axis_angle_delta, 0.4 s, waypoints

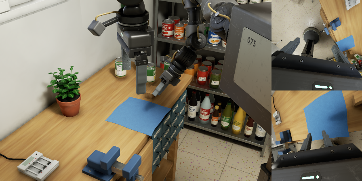R 203 -535 1017, 57 -8 -81, -65 -65 -40, 36. L 453 -56 1392, 0 0 -100, 0 -100 0, 110. Camera 619 530 1723, -24 -82 -52, -96 29 -1

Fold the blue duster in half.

right position: -4.2 0.5 -4.9; rotation: 0.18 -0.76 -0.62 28.2
left position: 0.1 0.0 0.0
